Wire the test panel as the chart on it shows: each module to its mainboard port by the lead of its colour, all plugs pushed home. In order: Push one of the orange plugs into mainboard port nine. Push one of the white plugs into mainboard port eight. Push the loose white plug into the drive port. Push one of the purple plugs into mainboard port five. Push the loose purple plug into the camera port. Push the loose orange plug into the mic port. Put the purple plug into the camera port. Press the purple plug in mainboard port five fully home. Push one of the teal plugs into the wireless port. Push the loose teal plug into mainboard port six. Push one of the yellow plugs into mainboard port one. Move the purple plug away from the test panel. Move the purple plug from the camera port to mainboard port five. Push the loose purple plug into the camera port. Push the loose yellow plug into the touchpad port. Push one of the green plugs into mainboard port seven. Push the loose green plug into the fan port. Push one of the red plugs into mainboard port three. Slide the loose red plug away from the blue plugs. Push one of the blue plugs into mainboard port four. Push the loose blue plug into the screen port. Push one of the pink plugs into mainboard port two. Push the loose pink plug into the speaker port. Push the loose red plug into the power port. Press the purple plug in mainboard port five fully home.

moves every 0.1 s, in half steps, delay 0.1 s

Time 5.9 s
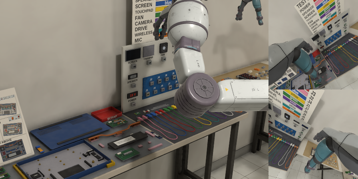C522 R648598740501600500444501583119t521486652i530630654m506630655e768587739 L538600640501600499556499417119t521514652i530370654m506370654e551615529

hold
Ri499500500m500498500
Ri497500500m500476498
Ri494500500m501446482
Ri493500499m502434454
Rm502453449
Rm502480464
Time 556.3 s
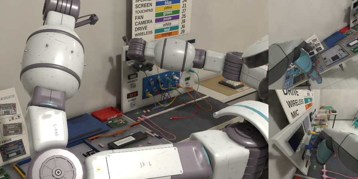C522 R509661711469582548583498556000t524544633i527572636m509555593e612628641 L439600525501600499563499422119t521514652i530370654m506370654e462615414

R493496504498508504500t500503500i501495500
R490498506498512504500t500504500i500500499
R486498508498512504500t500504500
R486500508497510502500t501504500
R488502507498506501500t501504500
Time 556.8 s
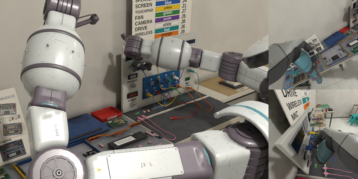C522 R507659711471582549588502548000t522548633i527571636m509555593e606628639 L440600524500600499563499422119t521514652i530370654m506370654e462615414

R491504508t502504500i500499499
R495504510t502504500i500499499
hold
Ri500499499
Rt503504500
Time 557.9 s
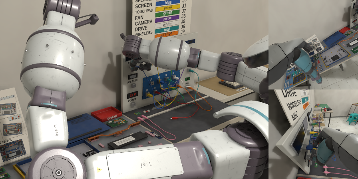C522 R507659712471582549588503547003t525541634i527574635m509555593e605628639 L440600525501600499563499422119t521514652i530370654m506370654e462615414

R509492495504484495500t499499500i500503500
R514488489501484497500t499501500i500503500
R523482479500484500500t499501500e554490519
R530480468498482501500e565488522
R533486459498482501500
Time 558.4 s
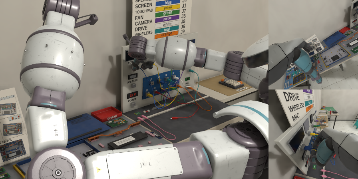C522 R509657709467582547581498559007t525539633i527577636m509555593e615627642 L439600525501600499563499422119t521514652i530370654m506370654e462615414

R538496451500482500500
R543502444499482498500
R548506433497482499500e578506513
R554516423497482499500e582506511
R556528419497482499500t500502500i500498500e584520507
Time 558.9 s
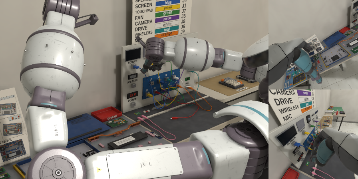C522 R520656694460582541569498572006t524539633i527577636m509555593e635628647 L439600525501600499563499422119t521514652i530370654m506370654e462615414

R552546419497482499500t500505500i500495500e578528504
R548556424497482499500i500495500e568528501
R541572433497482499500t500504500i501495500e562532498
R535580442497482499500t500503500i501495500e558534495
R528592453497482499500t500503500i501495500e552538494
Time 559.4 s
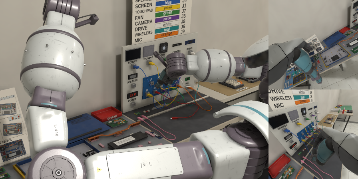C522 R535670671453582532555499584000t524545633i527571636m509555593e658637648 L439600525501600499563499422119t521514652i530370654m506370654e462615414

R520600467497482499500t500503500i500495500e547540493
R513606483497482499500t500504500e539540491
R504606495498480501500t500504500e533538489
R494604513498480501500t500501500e524538490
R483598529498482501500i500498499e514534492
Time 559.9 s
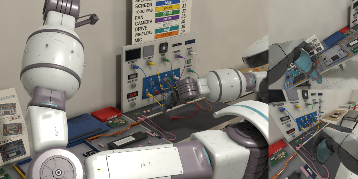C522 R538695665449583523541500591000t524549633i528566636m509555593e667645646 L439600525501600499563499422119t521514652i530370654m506370654e462615414

R468578552501482502500t500495500i500503499e497524495
R456554571501482502500t500488501i498513499e483514499
R451532577498482501500t500483500i498517500e478506502
R453516573499484503500t500486500i498516500e476500503
R459504564501488502500e473498502
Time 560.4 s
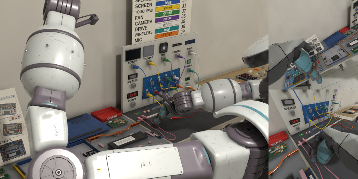C522 R529715678446583513525501597008t524538634i526577635m509555593e665651645 L439600525501600499563499423119t521514652i530370654m506370654e462615414

R465498554501494502500e469498503
R470496544
R479498534
R485498518
hold
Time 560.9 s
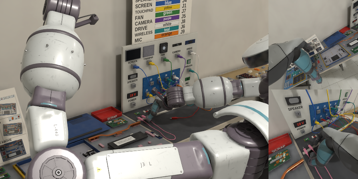C522 R519715692444583510519501598020t524530634i525586635m509555593e657651646 L439600525501600499563499422119t521514652i530370654m506370654e462615414

hold
hold
R501500502
hold
hold
hold
